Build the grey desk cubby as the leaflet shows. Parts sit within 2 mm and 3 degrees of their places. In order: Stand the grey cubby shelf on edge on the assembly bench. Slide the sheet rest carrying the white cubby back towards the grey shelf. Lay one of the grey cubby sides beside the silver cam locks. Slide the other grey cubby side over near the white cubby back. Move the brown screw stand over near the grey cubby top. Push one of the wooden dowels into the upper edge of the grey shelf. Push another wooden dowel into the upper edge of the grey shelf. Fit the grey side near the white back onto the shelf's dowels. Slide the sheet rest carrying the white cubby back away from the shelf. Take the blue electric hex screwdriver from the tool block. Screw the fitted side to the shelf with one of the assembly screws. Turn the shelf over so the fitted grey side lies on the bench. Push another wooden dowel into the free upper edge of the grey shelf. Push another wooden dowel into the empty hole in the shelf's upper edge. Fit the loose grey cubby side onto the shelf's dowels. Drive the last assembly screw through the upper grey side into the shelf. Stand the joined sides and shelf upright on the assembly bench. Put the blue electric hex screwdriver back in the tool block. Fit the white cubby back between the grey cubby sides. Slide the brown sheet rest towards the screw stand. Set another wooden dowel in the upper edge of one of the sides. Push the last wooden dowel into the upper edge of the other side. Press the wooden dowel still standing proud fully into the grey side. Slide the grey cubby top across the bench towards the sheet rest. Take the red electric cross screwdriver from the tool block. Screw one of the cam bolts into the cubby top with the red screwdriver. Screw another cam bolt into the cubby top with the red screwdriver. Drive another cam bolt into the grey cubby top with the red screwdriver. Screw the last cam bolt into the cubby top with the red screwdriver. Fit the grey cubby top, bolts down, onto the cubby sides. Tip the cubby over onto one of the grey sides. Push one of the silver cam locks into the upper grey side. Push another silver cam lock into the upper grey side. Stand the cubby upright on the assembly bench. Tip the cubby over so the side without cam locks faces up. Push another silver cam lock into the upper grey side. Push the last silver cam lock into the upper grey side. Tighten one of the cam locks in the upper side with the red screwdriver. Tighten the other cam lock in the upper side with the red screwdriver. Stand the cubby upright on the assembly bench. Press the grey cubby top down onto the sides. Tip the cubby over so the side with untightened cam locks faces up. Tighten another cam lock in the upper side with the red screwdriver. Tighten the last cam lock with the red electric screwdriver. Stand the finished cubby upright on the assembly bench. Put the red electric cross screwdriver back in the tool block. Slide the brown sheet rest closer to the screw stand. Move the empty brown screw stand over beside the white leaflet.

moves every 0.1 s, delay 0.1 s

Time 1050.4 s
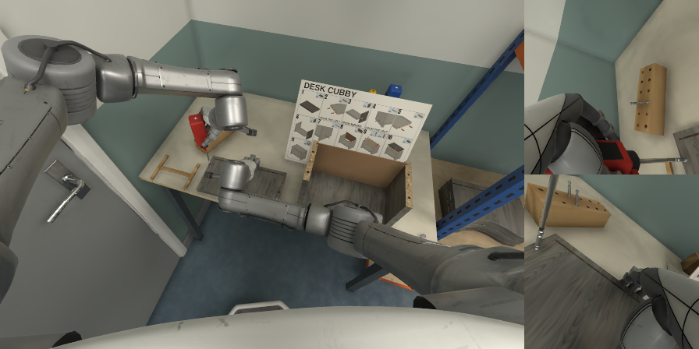C556 R483693369499600497526503596104t506463616i525637618m506636618r488636616e551629299 L452650386448585490521501402035t514476634i522424636m506425635r488427631e422558329 E495556

Rt498507505 L498507499t508444470
Rt498507505 L499508498t508443470i494534485
Rt498507505 Lt508443470r500508498
Rt498507505 Lt508444470i498535485
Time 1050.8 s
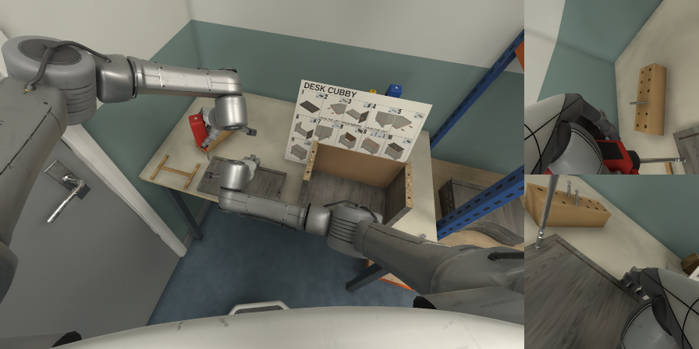C556 R483693369499600497526503596104t506463616i525637618m506636618r488636616e551629298 L452650387448585490522501402035t514476634i524424636m506425635r488427631e422558329 E495556

Rt498507505 Lt508444470i502536485r501508498
Rt498507505 L497507500t508444470
Rt498507505i501499501 Lt508444470
Rt498507504 Lt508444470
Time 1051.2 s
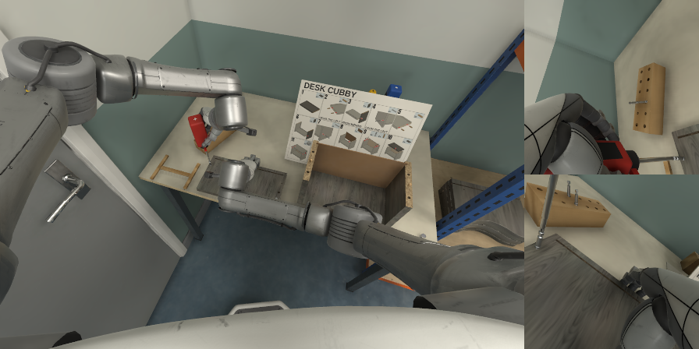C556 R483693370499600497527503596104t506463617i525637617m506636618r488636616e551629299 L452651387448585489522501402036t514476634i525424636m506425635r489427631e422558329 E495556

Rt498507504 Lt508443470i496535485
Rt498507504 Lt508443470
Rt498507505 Lt508444470
Rt498507505 L498507499t508444470i501536485
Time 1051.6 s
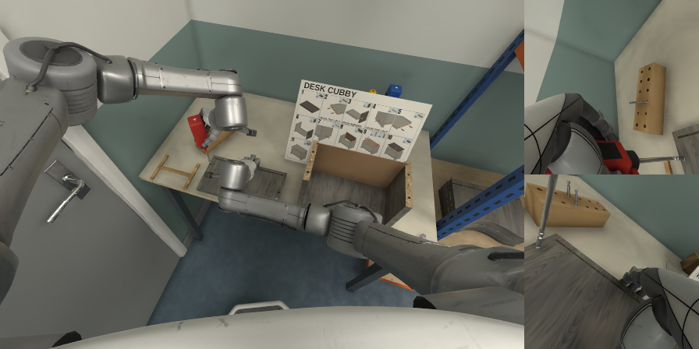C556 R483693370499600497527503596104t506463616i525637618m506636618r488636616e551629298 L452651386448585489522501402036t514476634i521423635m506425635r489427631e422558329 E495556

Rt498507505 Lt508444470
Rt498507505 L498508499t508444471r500509497
Rt498507505r501498501 Lt508444470
Rt497507504 Lt508444470
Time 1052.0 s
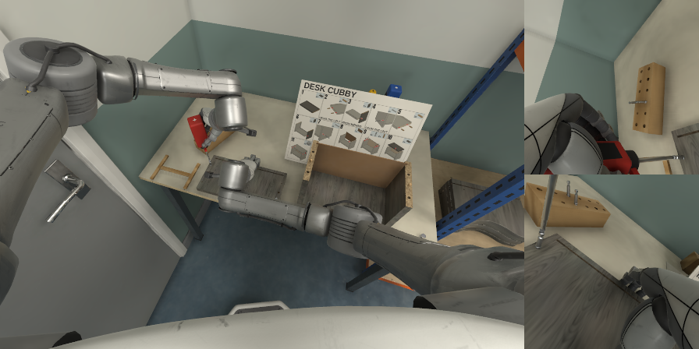C556 R483693370499600497527503596104t506463616i525637618m506636618r488636616e551629299 L452651387448585489522501402036t514476634i521423636m506425635r488428631e422559329 E495556

Rt497507504 L498509499t508444470
Rt497507504 Lt508444470
Rt497507505 L498509499t508444470r501508498
Rt497507505 L498510499t508444471
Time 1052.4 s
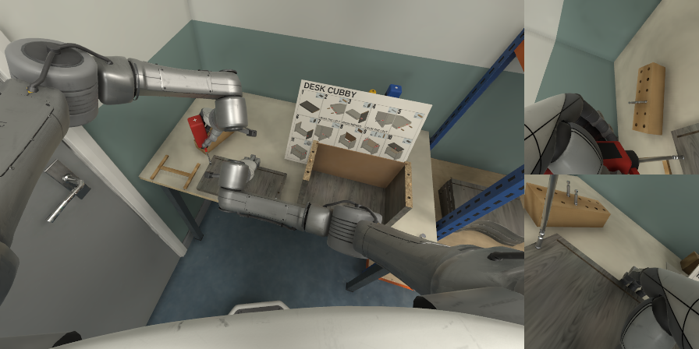C556 R483693370499600497527503596104t506463616i525637618m506636618r488635616e551629299 L452651387448585489522501402036t514476633i521423636m506425635r488428631e422559329 E495556

Rt497507505 Lt508444471
Rt497507504 Lt508444471
Rt497507504 Lt508444471
Rt497507504 Lt508444471
Rt497507505 Lt508444471
Rt497507505 Lt508444471
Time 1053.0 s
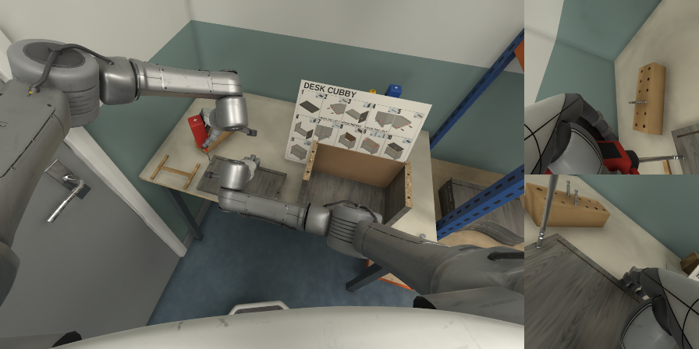C556 R483693370499600497527503596104t506463616i525637618m506636618r488635616e551629299 L452651387448585489523501403036t514476633i521423636m505425635r488428631e422559329 E495556

Rt497507505 Lt508444471
Rt497507504 Lt508444471
Rt497507504 Lt508444471
Rt497507504 L498509498t508446472i501535486
Rt497507505 L498504498t507447474i501534487m500515495
Rt497507505i500498501 L498500498t507448476m501514495
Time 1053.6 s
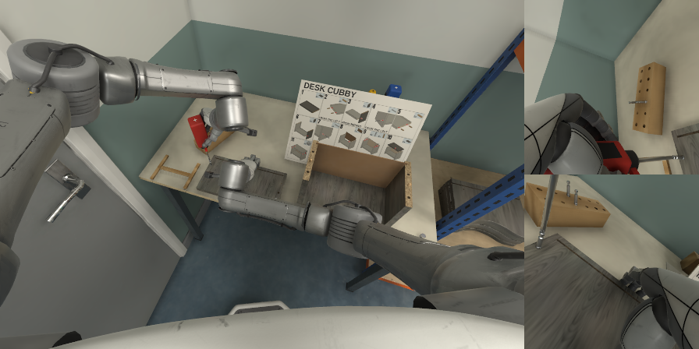C556 R483693370499600497527503596104t506463616i525637618m506636618r488635616e551629299 L452651387448585489523501403036t514476633i519423635m505425635r488428631e422559329 E495556

Rt497507505 L497497499t507449476i502533488
Rt497508505 L499495498t507449476
Rt498508505i500499500 L500491498t507449476i495531488m499513495
Rt498509505 L500488499t508449476
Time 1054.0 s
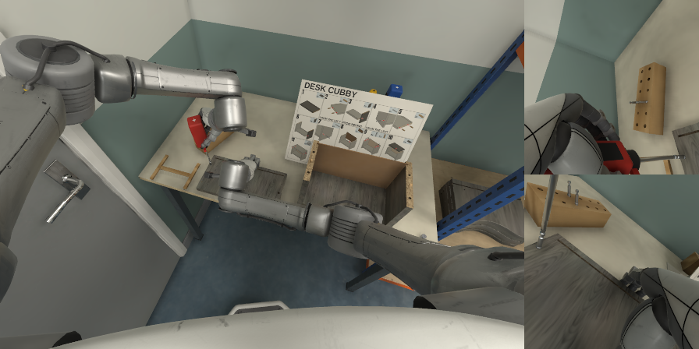C556 R483693369499600497526503596104t506462616i525637618m506636618r489635616e552629297 L452651385448585490521501402036t514476634i523424636m507425635r489427632e422557328 E495556

Rt498508505 Lt508449477
Rt498508505 L501496498t508449477
Rt498507505r500499501 Lt508449477
Rt498507505 Lt508449477
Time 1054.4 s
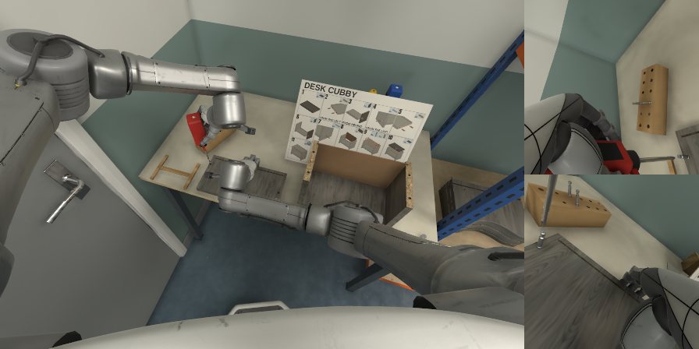C556 R483693369499600497526503597104t506463616i525637617m506636618r489635616e552629298 L452648385448585490521501402036t514477634i525424636m507425635r489427632e421555328 E495556

Rt498507505 Lt509449477
Rt498508505r500498501 Lt509449476
Rt498508505 L501500500t509449476
Rt498508505m501499501
Rt498508505
Rt498508505
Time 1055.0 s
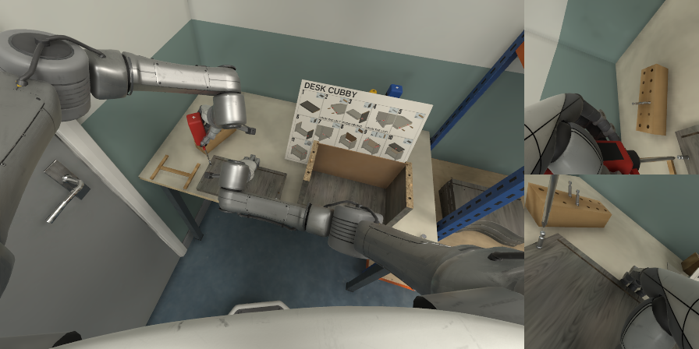C556 R483693369499600497526503597104t506463616i525637617m507636618r489635616e552629298 L452648386448585490521501402036t514477634i525424636m507425635r489427632e421556328 E495556

Rt498508505
Rt498507505 L500497499
Rt498507505 L499487500500501500500
Rt498508505 L496474503500503499500
Rt498508505m500498500r499499501 L489467513501508498500
Rt498508505 L482469524501514497500
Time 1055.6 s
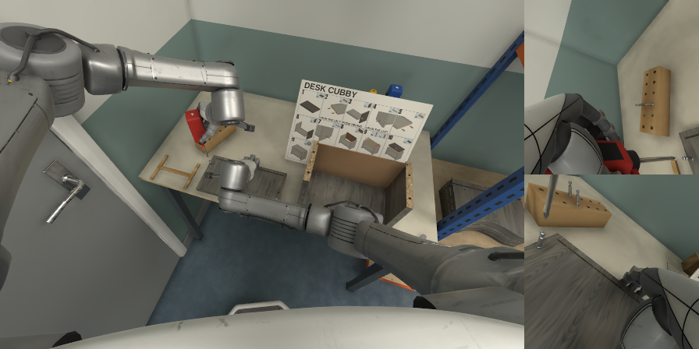C556 R483693369499600497526503597104t506462616i525637617m507636619r489635616e552629297 L451644386449585491519501402036t514477634i525424636m507425635r489427632e419552327 E495556

Rt498508505 L481477534501517496500t512449477i497532488
Rt498507505r500498501 L487483540501518495500t512449477
Rt498507505 L493490541501517495500t513449476
Rt498508505 L497495539501516495500t513449476
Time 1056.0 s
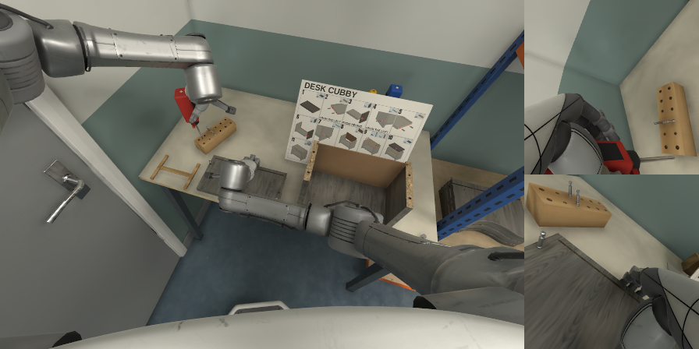C556 R484693369499600497526503597104t506463616i525637617m507636618r488636616e552629298 L445634400453588503497502400036t514477634i524424636m507425635r489427632e409545325 E495556

Rt498508505 L499500532501514495500t513449476
Rt499508505 L500503526500512495500t513449476
Rt499508505 L502507518500509496500t514449476
Rt499508505 L503510512501506497500t514449476
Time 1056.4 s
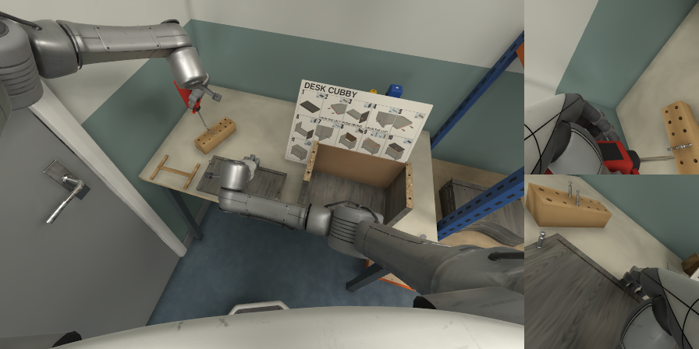C556 R483693369499600497526503597104t506463616i525637617m507636618r488635616e552629297 L444634414460591511478502403036t514477634i524424636m507425635r489427632e408548324 E495556

Rt499508505m500498501 L504512505t514449476r501509497
Rt499508505 L504513501t514449476
Rt499508505 L503508499500501500500t515449476m499513496
Rt499508505 Lt515449476r500508497
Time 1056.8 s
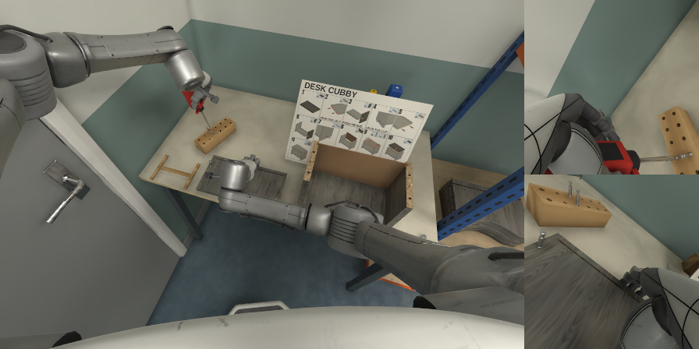C556 R484693369499600497526503597104t506463616i525637617m507636618r488635616e552629297 L445640418464592514473503404036t514477634i524424636m507425635r490427632e410553325 E495556

Rt499508505r500499501 Lt515449476
Rt499508505 Lt515449475
Rt499508505 Lt516449475r500508498
Rt499507505m499498501r500498501 Lt516449475
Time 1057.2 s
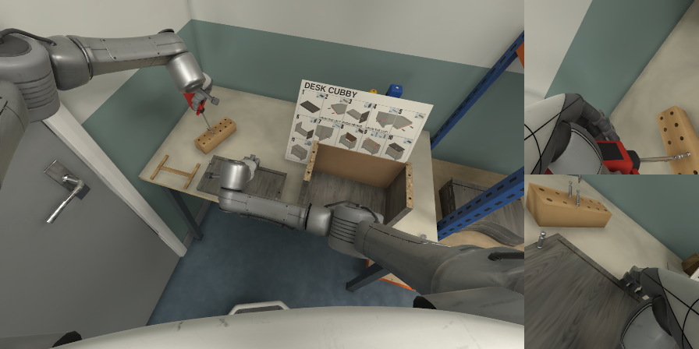C556 R484693369499600497526503597104t506463616i525637617m507636618r488636616e552629298 L445641418464592514472503404036t514476634i524424636m506425635r490427631e410554325 E495556

Rt499507505 L502499499t516449475
Rt499508505 L502501499t516449475m500513495
Rt499508505m500498501 L503502499500499499500t516449475
Rt499508505 L502501499t516449475
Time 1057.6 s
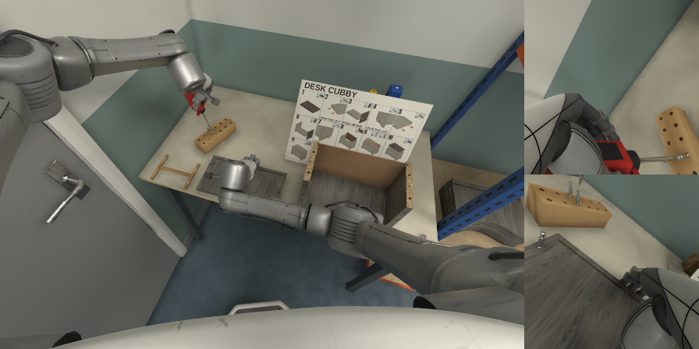C556 R483693369499600497525503597104t506463616i525637617m506636618r488635616e552629297 L445641418464592514472503404036t514476634i524424636m507425635r490427631e410554325 E495556

Rt499508505i501498501 L501500499t516449476
Rt499508505 L501500499t516449476
Rt499508505 L501500499t516449476
Rt499508505r500499500 L501500499t516449476
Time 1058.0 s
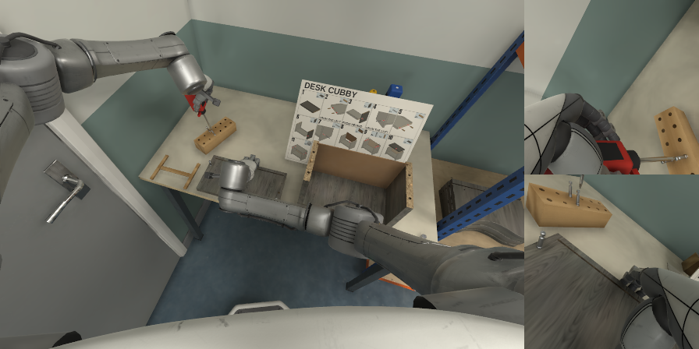C556 R484693369499600497525503597104t506463616i525637617m506636618r488635616e552629298 L446643418465593513473503404036t514476634i524424636m507425635r490427631e411555325 E495556

Rt499508505 L501500498t516449476
Rt499508505 L502500498t516449476
Rt499508505 Lt516449476
Rt499508505r500499500 L501499499t516449476
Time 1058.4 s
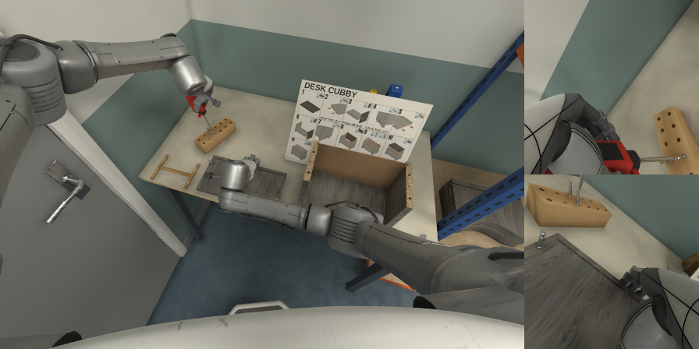C556 R484693369499600497526503597104t506463616i525637617m507636618r488636616e552629297 L446643418465593513473503404036t514476634i524424636m507425635r490427631e411556325 E495556

Rt499508505 L501500498t516449476
Rt499508505r501500500 Lt516449476
Rt499508505i500498501 L503500498500500501500t516449476
Rt499507505 L505500499500500503500t516449476
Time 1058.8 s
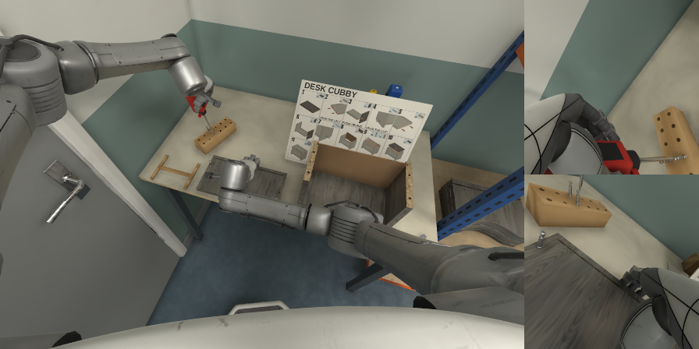C556 R484693369499600497526503597104t506463616i525637617m507636618r489636615e552629298 L446644418464592514473504404036t514476634i524424636m507425635r490427631e411556325 E495556

Rt499507505r499499500 L508500499500501504500t516449476
Rt499507505 L511500499500501506500t516449476
Rt499507505 L512500499499501507500t516449476
Rt499508505r500501500 L515500500499500508500t516449476
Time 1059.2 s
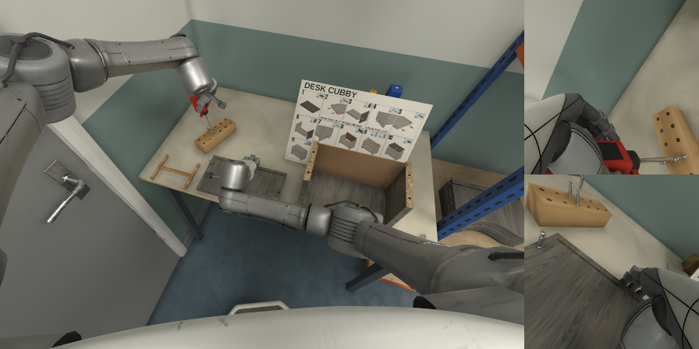C556 R484693369499600497526503597104t506463616i525637617m507636618r488636615e552629298 L449643419459590514472502404036t514476634i524424636m507425635r490427631e415556326 E495556

Rt499508505 L514500500500500508500t516449476
Rt499508505 L513499499500501507500t516449476
Rt499508505r500498501 L509497499500501505500t516449476
Rt499508505i500499501 L506497498500500504500t515449476
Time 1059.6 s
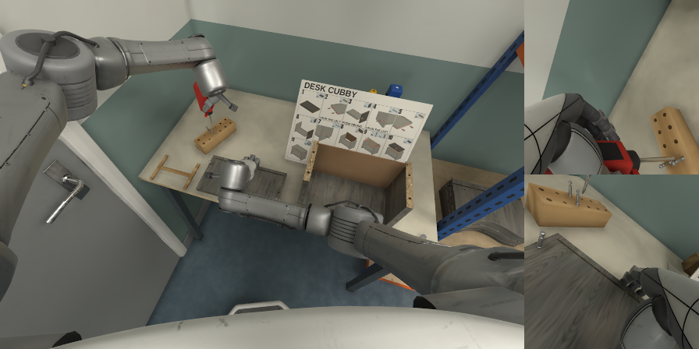C556 R483693369499600497526503597104t506463616i525637617m507636618r488637615e552629297 L453644419450585513471498404036t514476634i524424636m507425635r490427631e423556328 E495556

Rt499507505 L504498499t515449476
Rt499507505 L502499499t515449476
Rt499507505 L501500499t515449476
Rt499508505 L501500498t515449476
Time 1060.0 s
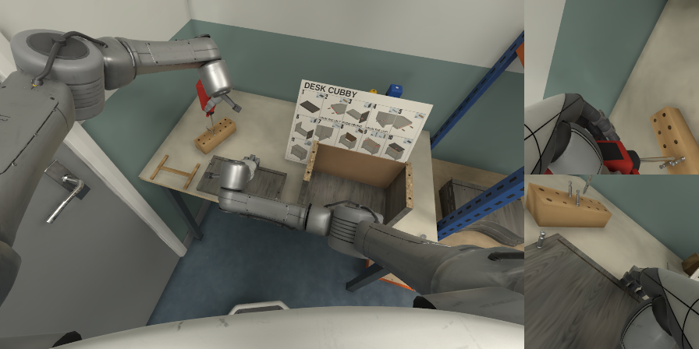C556 R483693369499600497526503597104t506463616i525637617m507636618r488636616e552629297 L455644419448584513471497404036t514476634i524424636m507425635r490427631e426556329 E495556

Rt499508505 Lt515449476
Rt499508505 Lt515449476
Rt499507505r501499500 Lt515449476
Rt499507505 Lt515449476
Rt499507505 Lt515449476
Rt499508505m500499500r501500500 L500497498t515449476
Rt499508505r500501500 L500496498t515449476
Rt499508505r499500500 L500495499t515449476
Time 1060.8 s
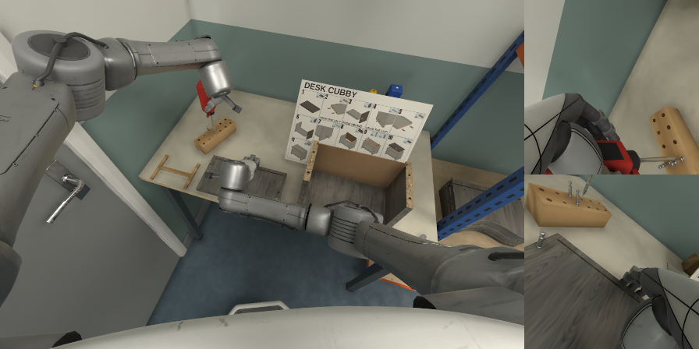C556 R483693369499600497526503597104t506463616i525637617m507636618r489636615e552629297 L455644419448584513471497404036t514476634i524424636m507425635r490427631e426556329 E495556

Rt499507505 L501495499t515449476
Rt499507505m500498501r500499501 L501495499t515449476
Rt499507505r501500500 L501495498t515449476
Rt499507505 L500494498t515449476
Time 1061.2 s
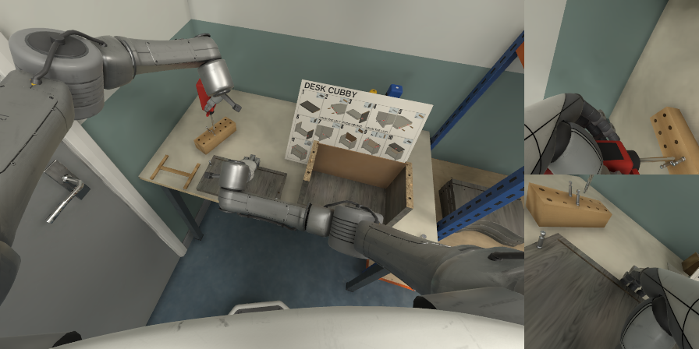C556 R483693369499600497526503597104t506463616i525637617m507637618r488636615e552629297 L455643419448584513471497404036t514476634i524424636m507425635r490427631e426556329 E495556

Rt499508505r500499501 L500492498t515449476
Rt499508505r500499501 L501491499t515449476
Rt499508505 L501490499t515449476
Rt499507505 L501489498t515449476
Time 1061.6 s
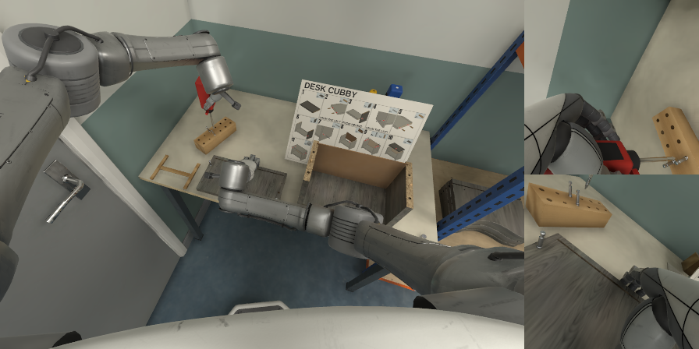C556 R483693369499600497526503597104t506463616i525637617m507636618r489636616e552629297 L454641419448584513471497404036t514476634i524424636m507425635r490427631e425554329 E495556

Rt499507505i499498501 L501487498t515449476
Rt499507505r500499501 L501486499t515449476
Rt499507505 L500486499t515449476
Rt499507505 L500488498t515449476
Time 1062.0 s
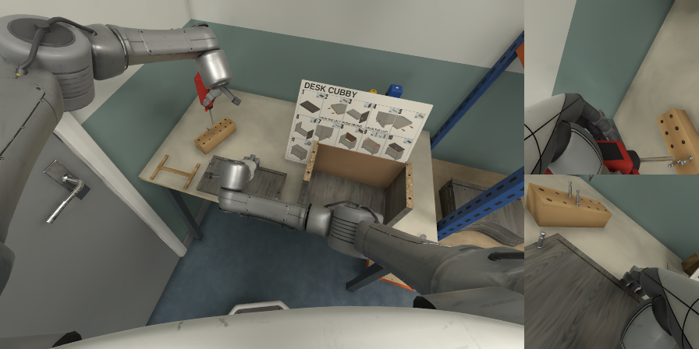C556 R483693369499600497526503597104t506463616i525637617m507636618r489636616e552629297 L455637419448584513471497404036t514476634i524424636m507425635r490427631e424551329 E495556

Rt499508505r500498501 L501491498t515449476
Rt499508505i500499501 Lt515449476
Rt499508505 L501497499t515449476
Rt499507505i500498501 Lt515449476
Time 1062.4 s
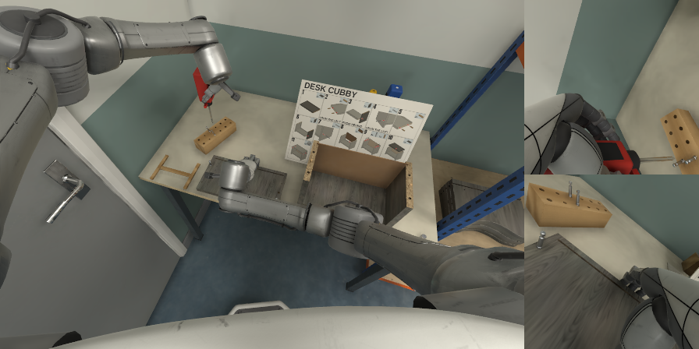C556 R483693369499600497525503597104t506463616i525637617m507636618r489636616e552629297 L455633419448584513471497404036t514476634i524424636m507425635r490427631e423549329 E495556

Rt499507505 Lt515449476
Rt499507505 L498500498500500499500t515449476
Rt499508505 L491506497500500495500t515449476
Rt499508505r500499500 L485511497501500492500t515449476
Rt499508505 L481513497501500491500t515449476
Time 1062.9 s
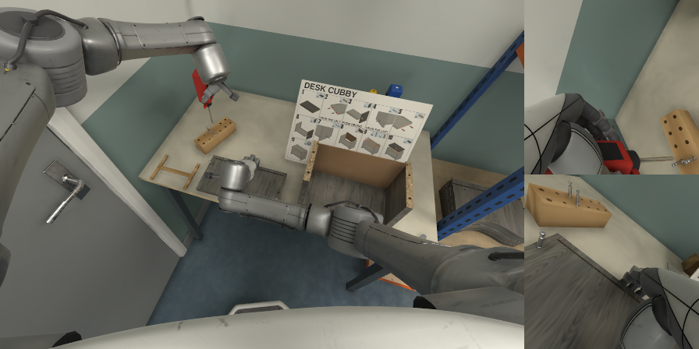C556 R483693369499600497526503597104t506463616i525637617m507636618r489635616e552629297 L453635419450586513471498404036t514476634i524424636m507425635r490427631e421550328 E495556

Rt499508505 L483511497501500491500t515449476
Rt499508505 L486509498501499493500t515449476
Rt499508505r501500500 L491506498501499495500t515449476m499512496
Rt498508505 L497504498t515449476
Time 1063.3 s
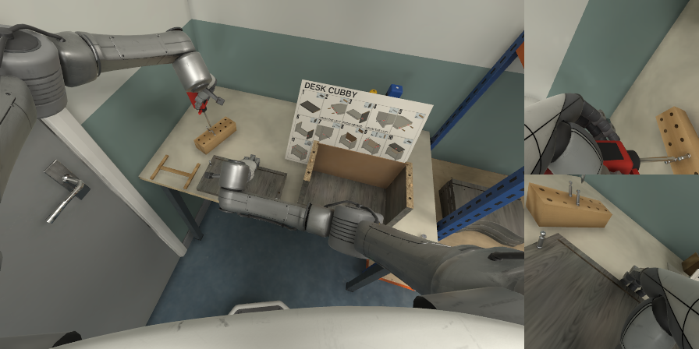C556 R484693369499600497525503597104t506463616i525637617m507636618r489636616e552629297 L447640418461591514471502404036t514476634i524424636m507425635r490427631e413553326 E495556

Rt498507505 L501501498500500499500t515449476
Rt498507505r500499500 Lt515449476
Rt498508505 L501498499t515449476
Rt498508505 Lt515449476
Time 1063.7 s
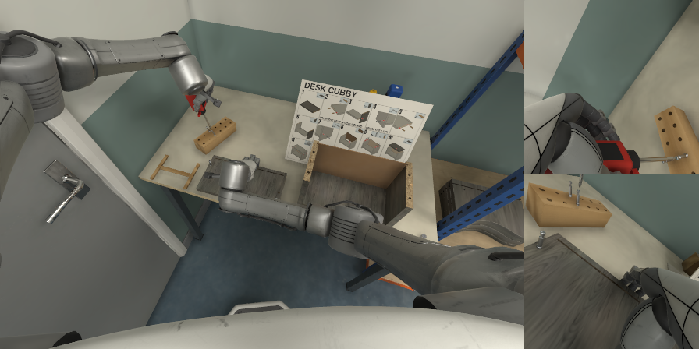C556 R483693369499600497526503597104t506463616i525637617m507636618r489636615e552629297 L446642418463592514472503404036t514476634i524424636m507425635r490427631e411554325 E495556

Rt499508505r499500500 Lt515449476
Rt498508505 Lt515449476
Rt498508505 L498499499500500499500t515449476
Rt498507505i501499501 L497500500499500498500t515449476
Rt498507505r501500500 L498500500t514449476
Rt498508505m499499500 L500500499t514449476
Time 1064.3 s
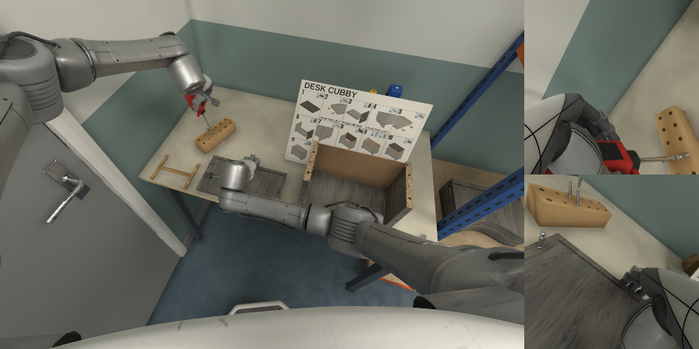C556 R483693369499600497525503597104t506463616i525637617m507636618r488636615e552629297 L445643419464592513472503404036t514476634i524424636m507425635r490427631e410555325 E495556

Rt498508505i500498501 L502500498t514449476
Rt498508505 Lt514449476
Rt498507505r500499501 L502499498t514449476
Rt498507505m500498501 L501500499t514449476
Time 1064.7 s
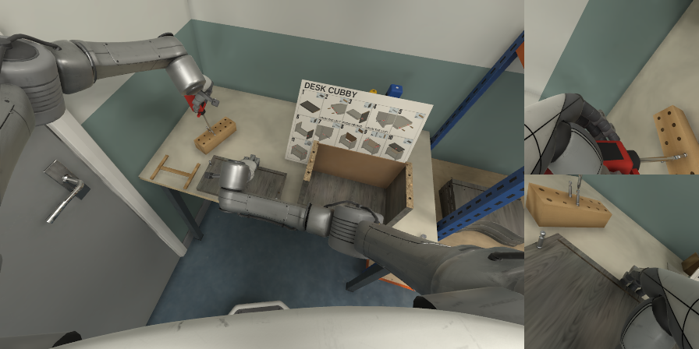C556 R483693369499600497526503597104t506463616i525637617m506637618r489636615e552629297 L445643419465593513472503404036t514476634i524424636m507425635r490427631e411556325 E495556

Rt498507505 Lt514449476
Rt498507505 L501500498t514449476
Rt498508505r500499501 Lt514449476
Rt498508505i500499501 L502498498t514449476
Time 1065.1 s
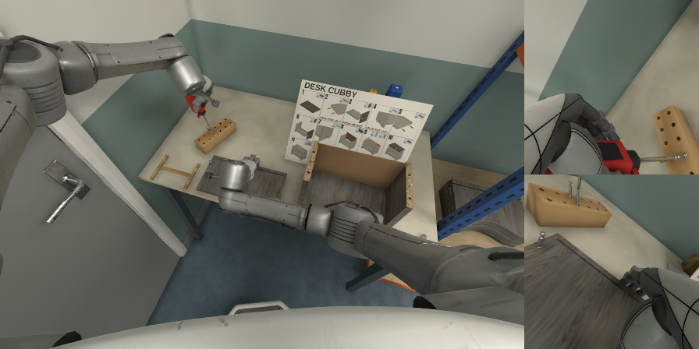C556 R484693369499600497526503597104t506463616i525637617m506636618r489636616e552629297 L445644419465593513472503404036t514476634i524424636m507425635r490427631e411556325 E495556

Rt498508505 L505498499500501502500t514449476
Rt498508505r500498501 L508498499500501505500t514449476
Rt498507505 L512498499500501507500t514449476
Rt498507505 L514497498500500507500t514449476
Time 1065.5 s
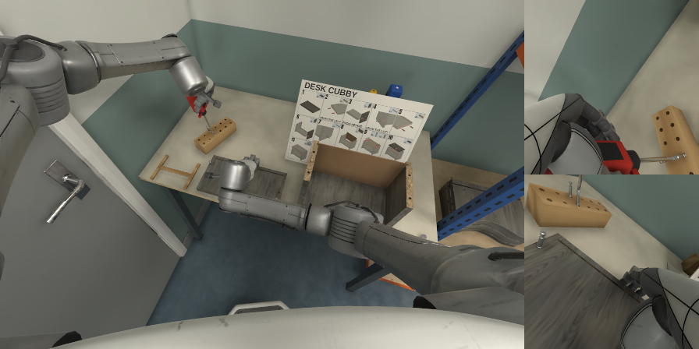C556 R484693369499600497526503597104t506463616i525637617m506636618r489636616e552629298 L446644419462592513471502404036t514476634i524424636m507425635r490427631e413556326 E495556

Rt498507505 L515498498500500508500t514449476
Rt498508505 L515498498500501508500t514449476
Rt498508505m501499500 L514498499500501507500t514449476
Rt498508505 L510498499501500506500t514449476
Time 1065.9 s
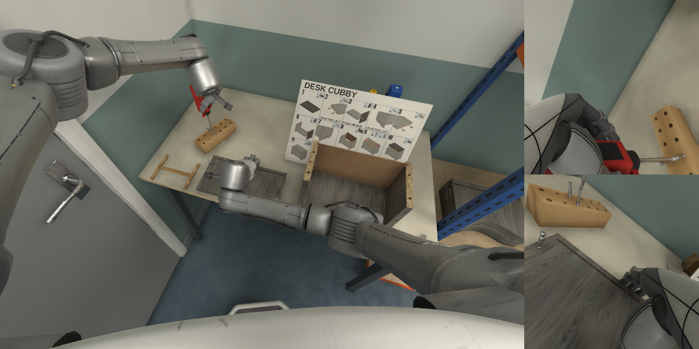C556 R483693369499600497526503597104t506463616i525637617m506636618r489635616e552629298 L451644419453587513470499405036t514476634i524424636m507425635r490427631e421555328 E495556

Rt498508505 L507499498501500504500t514449476
Rt498508505r499499501 L504499498500500502500t514449476
Rt498508505 L502500498t514449476
Rt498507505 Lt514449476
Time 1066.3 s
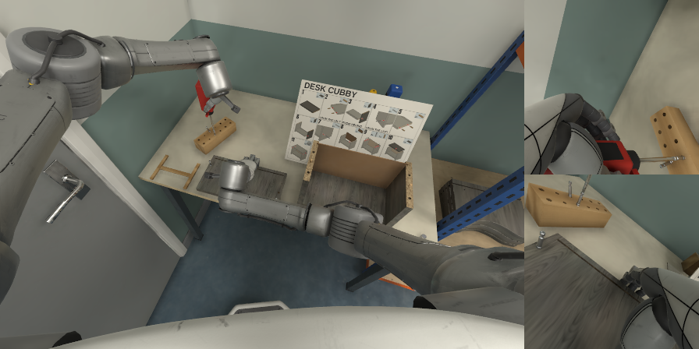C556 R483693369499600497526503597104t506463616i525637617m507636618r489635616e552629298 L454644419448584514470497405036t514476634i524424636m507425635r490427631e425556329 E495556

Rt498507505m500498501r500498501 L500501499t514449476
Rt498507505 L500502499t514449476
Rt498508505 Lt514449476
Rt498508505 Lt514449476
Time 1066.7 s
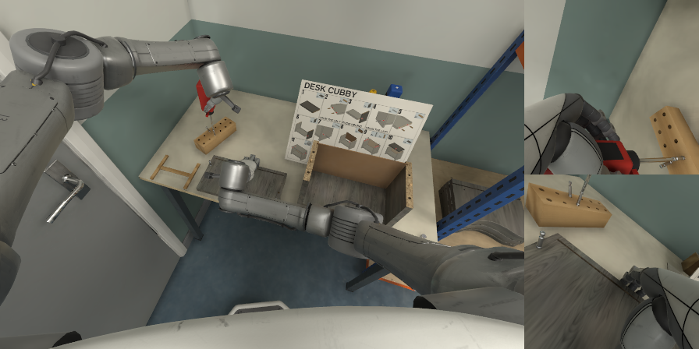C556 R483693369499600497526503597104t506463616i525637617m507636618r489635616e552629298 L454644419447584514470497405036t514476634i524424636m507425635r490427631e426556329 E495556

Rt498508505 Lt514449476
Rt498507505 L500501499t514449476
Rt498507505 L500500498t514449476
Rt498508505i499498501 L500499498t514449476
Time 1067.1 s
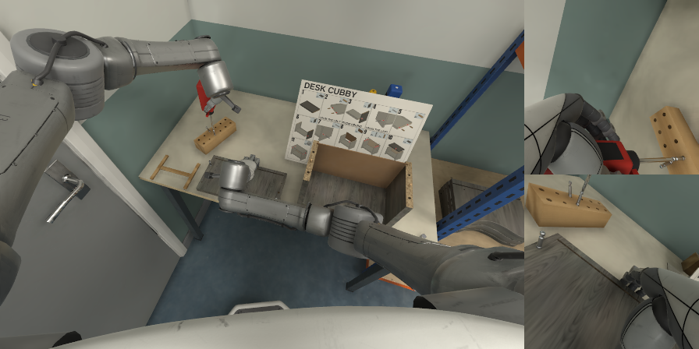C556 R483693369499600497526503597104t506463616i525637617m507636618r489635616e552629298 L454644419447584514470497405036t514476634i524424636m507425635r490427631e426556329 E495556

Rt499508505 L500498498t514449476
Rt499508505r500499500 L500496499t514449476
Rt499508506i500499501 L500495499t514449476
Rt498508505 L500494499t514449476
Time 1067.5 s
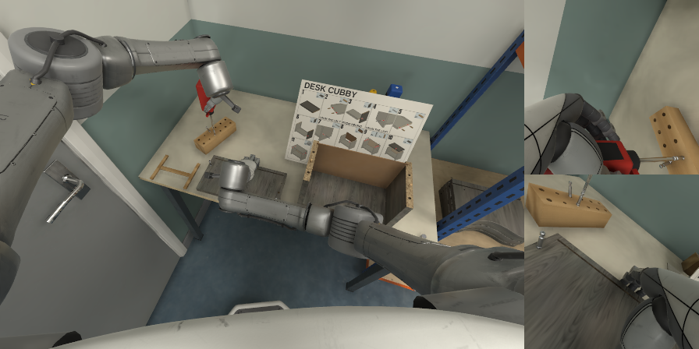C556 R483693369499600497526503597104t506463616i525637617m507636618r489635616e552629298 L454644419448584514470497405036t514476634i524424636m507425635r490427631e426555329 E495556

Rt498508506r501500500 L501493498t514449476
Rt498508505m499499501 L501492498t514449476
Rt498508505 L501492498t514449476
Rt498508505 L501490499t514449476
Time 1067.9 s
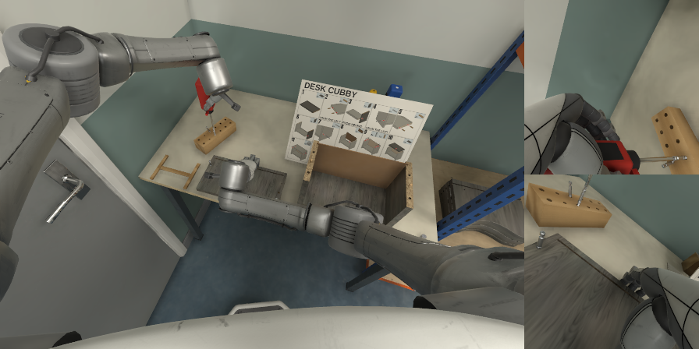C556 R483693369499600497526503597104t506463616i525637617m507636618r489636616e552629297 L454642419448584514470497405036t514476634i524424636m507425635r490427631e425554329 E495556

Rt498508505m500498501 L501488499t514449476m500512496
Rt498507505r500499501 L500486499t514449476
Rt498507505 L500486498t514449476
Rt498507505 L501486498t514449476r500508498
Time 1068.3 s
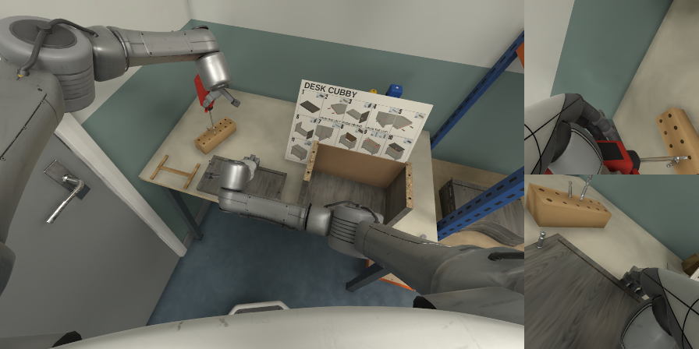C556 R483693369499600497525503597104t506463616i525638617m506637619r489636616e552629297 L454638419448584514470497405036t514476634i525424636m507425635r490427631e424552329 E495556

Rt498508505r500498501 L501488498t514449476
Rt498508505 L501491499500500501500t514449476
Rt498508505 Lt514449476
Rt498508505 L501497498t514449476
